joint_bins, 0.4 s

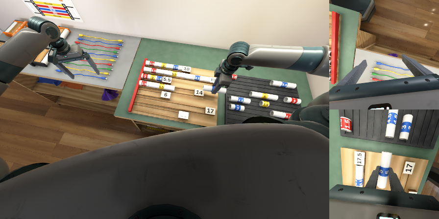R joints 56 69 -83 123 66 -76 -10, 433 -376 893, 0 0 -100, -92 40 0, 32. L joints 62 44 -66 88 70 -92 39, 649 328 947, 0 0 -100, 0 100 0, 128. Torso joints 832. Base. Head -12 68. Camera 112 -13 1532, 37 -8 -93, -21 -98 0

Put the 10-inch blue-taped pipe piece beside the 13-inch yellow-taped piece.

134 80 129 114 124 107 156 44 128 128 128 128 128 128 128 255 128 128 128 128 128 128
